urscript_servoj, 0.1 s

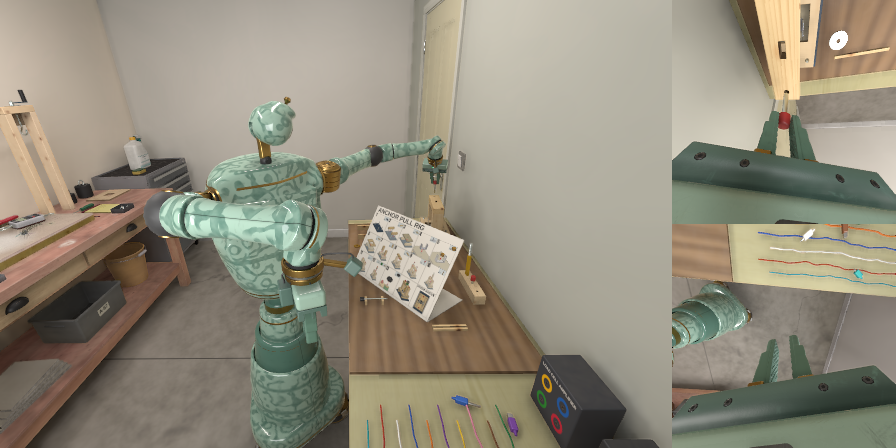R joints 118 26 -112 61 -102 110 -71, 586 -231 354, 0 0 -100, 91 -41 0, 17. L joints 83 106 -75 54 -142 100 32, 121 872 295, -17 38 -91, -92 -40 0, 16. Torso joints 382. Base. Camera 964 -464 765, -71 57 -41, 65 76 -5
servoj([2.0671, 0.4576, -1.9635, 1.0629, -1.7740, 1.9185, -1.2330]) # right
rq_move(216) # right
servoj([1.4549, 1.8436, -1.3146, 0.9459, -2.4840, 1.7461, 0.5593]) # left
rq_move(218) # left
set_torso([0.382])
set_base([0.000, 0.000, 0.0000])

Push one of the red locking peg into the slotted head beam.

servoj([2.0649, 0.4577, -1.9637, 1.0614, -1.7739, 1.9176, -1.2337]) # right
servoj([1.4731, 1.8112, -1.3823, 0.8648, -2.4514, 1.6597, 0.6041]) # left
rq_move(255) # left
set_base([0.000, 0.000, -0.0002])
